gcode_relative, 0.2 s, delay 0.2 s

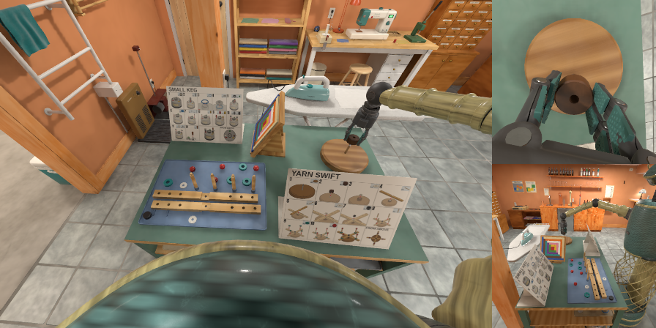R 837 -486 949, -1 -1 -100, -55 -84 1, 49. Base. Head 3 50. Camera 127 3 1564, 64 4 -77, 6 -100 0

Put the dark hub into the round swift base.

G91 G1 X-0.1 Y-0.3 Z-11.8 A0.0 B0.0 C0.0 S40.2
